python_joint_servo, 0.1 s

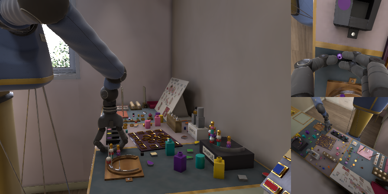R joints 80 71 -117 125 -62 -23 139, 466 -425 1, 0 0 -100, 100 1 0, 6, tips 0 -16 157, 15 16 159, -15 9 159. Torso joints 805. Camera 384 -1392 393, 24 96 -15, 97 -24 -1
arm.servo_j([1.403, 1.234, -2.034, 2.187, -1.078, -0.400, 2.430])
arm.gripper.move(0.006)
arm.move_thumb(0.000, -0.016, 0.157)
arm.move_index(0.015, 0.016, 0.159)
arm.move_middle(-0.015, 0.009, 0.159)
torso.move(0.805)

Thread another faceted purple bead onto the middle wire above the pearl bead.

arm.servo_j([1.411, 1.238, -2.028, 2.196, -1.093, -0.396, 2.437])
arm.gripper.move(0.005)
arm.move_thumb(0.000, -0.016, 0.158)
arm.move_index(0.015, 0.015, 0.159)
